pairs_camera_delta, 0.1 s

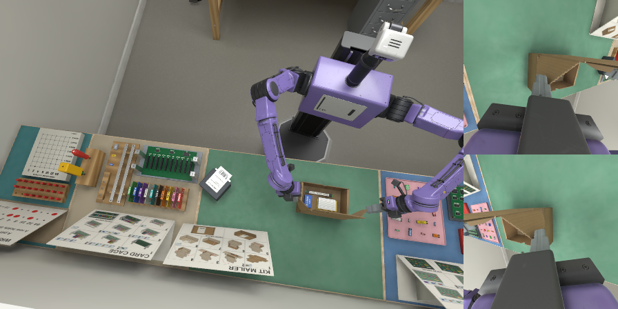R 282 192 1053, 48 49 73, -86 11 49, 0. L 600 240 1032, -51 35 79, -85 -36 -39, 0. Base. Camera 1243, -2 -29 -96

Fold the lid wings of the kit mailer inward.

R: position x=+28 y=-13 z=+4 rotation rx=+0.1 ry=+0.2 rz=-0.2 | L: position x=-22 y=-20 z=+7 rotation rx=+0.1 ry=-0.2 rz=+0.2 grip=+1 | base forward=+0 left=+0 turn_left=+0.0
